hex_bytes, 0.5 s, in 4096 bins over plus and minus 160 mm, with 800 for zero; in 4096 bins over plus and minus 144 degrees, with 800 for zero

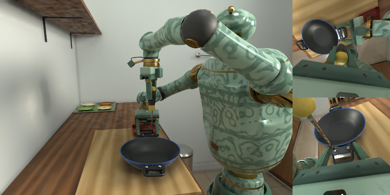R 4 313 786, 5 57 -82, -100 1 -5, 71. L 21 146 782, 1 100 1, 44 -2 90, 29. Base. Camera 384, 0 19 98, 100 1 0

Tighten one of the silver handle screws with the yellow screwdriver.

8008008008008008007187F58058177FC7FB48FD2F800800800
